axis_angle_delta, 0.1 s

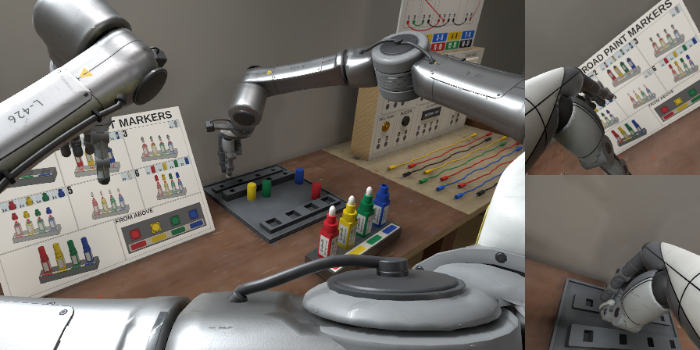R 846 -153 77, 2 1 -100, 94 -33 2, 3, tips 17 39 134, 25 58 135, 7 59 136, -11 46 61. L 635 228 274, 0 0 -100, -100 0 0, 104, tips 9 10 133, 25 -112 135, 7 -113 135, -11 -113 131. Base. Camera 41 371 530, 70 -56 -44, -61 -79 3

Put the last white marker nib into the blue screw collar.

right position: -3.5 -1.6 2.6; rotation: -0.02 0.02 -1.00 10.0; gripper: 0.0; thumb: 0.0 1.0 -0.3; index: 0.0 -0.3 -0.1; middle: 0.0 -0.5 -0.3; ring: 0.0 0.0 0.0
left position: 0.0 0.0 0.0; rotation: 0.57 -0.82 0.09 0.1
base: 0.0 0.0 0.0
